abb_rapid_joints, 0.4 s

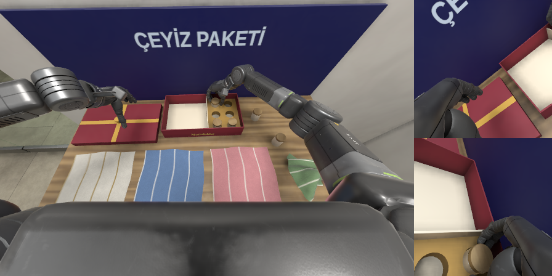R joints 65 19 -70 59 77 -51 -23, 601 -46 64, 0 0 -100, 57 82 0, 48, tips 15 15 124, 24 77 125, 6 79 126, -10 43 56, -22 42 51. L joints 113 77 -117 132 57 -63 64, 401 294 212, 0 0 -100, -100 0 0, 96, tips 15 12 123, 21 -106 124, 4 -106 125, -13 -107 122, -28 -104 102. Torso joints 340. Base. Head 0 60. Camera 65 2 614, 49 0 -87, 0 -100 0
T_ROB_R: MoveAbsJ [64.8,18.5,-70.4,59.0,77.4,-51.1,-23.2], vmax, fine, tool0;
T_ROB_R: g_MoveTo 48.3;
T_ROB_R: Set_thumb [14.7,14.7,124.5];
T_ROB_R: Set_index [24.3,77.0,125.4];
T_ROB_R: Set_middle [5.9,78.9,125.7];
T_ROB_R: Set_ring [-9.7,43.4,55.5];
T_ROB_R: Set_little [-21.8,41.8,50.8];
T_ROB_L: MoveAbsJ [113.1,76.8,-117.4,132.0,56.7,-62.9,64.4], vmax, fine, tool0;
T_ROB_L: g_MoveTo 96.0;
T_ROB_L: Set_thumb [15.1,12.0,123.1];
T_ROB_L: Set_index [21.1,-105.7,124.2];
T_ROB_L: Set_middle [4.0,-106.2,125.3];
T_ROB_L: Set_ring [-12.5,-106.9,121.5];
T_ROB_L: Set_little [-28.1,-104.4,102.2];
Set_torso [340.0];
Set_base [0.0,0.0,0.0];
Set_head [0.0,59.9];

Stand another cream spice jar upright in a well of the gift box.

T_ROB_R: MoveAbsJ [67.2,19.9,-69.6,62.5,77.1,-54.3,-20.2], vmax, fine, tool0;
T_ROB_R: g_MoveTo 48.0;
T_ROB_R: Set_thumb [14.8,14.8,124.5];
T_ROB_R: Set_index [24.2,76.6,125.4];
T_ROB_R: Set_middle [5.3,78.7,125.7];
T_ROB_R: Set_ring [-9.8,43.0,56.4];
T_ROB_R: Set_little [-21.2,41.0,51.6];
Set_base [0.1,0.0,0.0];
